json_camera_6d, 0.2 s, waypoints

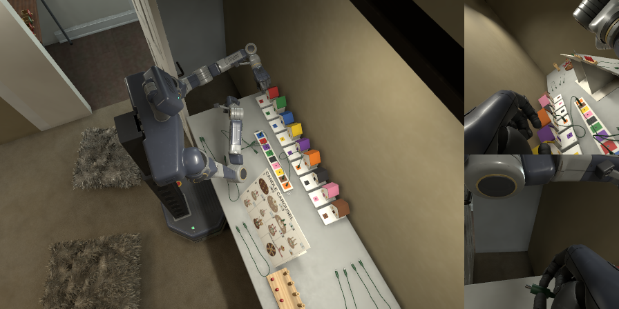R -41 -273 1695, -34 20 92, 20 -94 28, 1, tips 17 34 106, 19 56 108, 7 45 64, -10 43 57, -22 42 52. L 168 -350 1649, 21 80 56, -31 -49 82, 12, tips 18 -28 106, 18 -65 107, 7 -44 75, -10 -41 66, -21 -39 59. Base. Camera 1607, -3 -45 -89
{"right": {"position": [-0.041, -0.273, 1.695], "rotation": [-0.921, -0.274, -0.278, 0.196, -0.940, 0.278], "gripper": 0.001, "thumb": [0.017, 0.034, 0.106], "index": [0.019, 0.056, 0.108], "middle": [0.007, 0.045, 0.064], "ring": [-0.010, 0.043, 0.057], "little": [-0.022, 0.042, 0.052]}, "left": {"position": [0.168, -0.350, 1.649], "rotation": [-0.926, 0.349, -0.145, -0.312, -0.488, 0.815], "gripper": 0.012, "thumb": [0.018, -0.028, 0.106], "index": [0.018, -0.065, 0.107], "middle": [0.007, -0.044, 0.075], "ring": [-0.010, -0.041, 0.066], "little": [-0.021, -0.039, 0.059]}, "base": [0.000, 0.000, 0.000]}

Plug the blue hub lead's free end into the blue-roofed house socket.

{"right": {"position": [0.032, -0.282, 1.619], "rotation": [-0.977, -0.187, -0.105, 0.190, -0.982, -0.017], "gripper": 0.000, "thumb": [0.019, 0.041, 0.103], "index": [0.020, 0.050, 0.105], "middle": [0.007, 0.044, 0.064], "ring": [-0.010, 0.042, 0.056], "little": [-0.022, 0.042, 0.051]}, "left": {"position": [0.167, -0.350, 1.648], "rotation": [-0.925, 0.352, -0.144, -0.313, -0.489, 0.814], "gripper": 0.012, "thumb": [0.018, -0.027, 0.106], "index": [0.018, -0.065, 0.107], "middle": [0.007, -0.044, 0.074], "ring": [-0.011, -0.040, 0.066], "little": [-0.022, -0.039, 0.060]}, "base": [0.000, 0.000, 0.000]}
